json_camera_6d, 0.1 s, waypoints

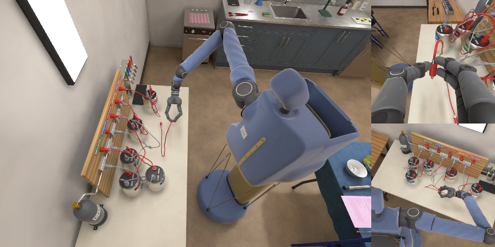R -95 -30 1414, -9 100 1, -100 -9 4, 9, tips 0 -16 176, 15 13 178, -15 18 178. Base. Camera 1460, 6 -57 -82
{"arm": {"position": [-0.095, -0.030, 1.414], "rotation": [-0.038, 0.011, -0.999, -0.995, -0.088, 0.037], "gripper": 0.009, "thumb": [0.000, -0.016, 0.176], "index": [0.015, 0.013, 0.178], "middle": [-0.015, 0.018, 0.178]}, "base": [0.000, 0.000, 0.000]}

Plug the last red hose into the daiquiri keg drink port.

{"arm": {"position": [-0.095, 0.033, 1.350], "rotation": [-0.252, -0.261, -0.932, -0.941, -0.156, 0.299], "gripper": 0.000, "thumb": [0.000, 0.008, 0.163], "index": [0.015, -0.006, 0.169], "middle": [-0.015, -0.002, 0.170]}, "base": [0.000, 0.000, -0.001]}
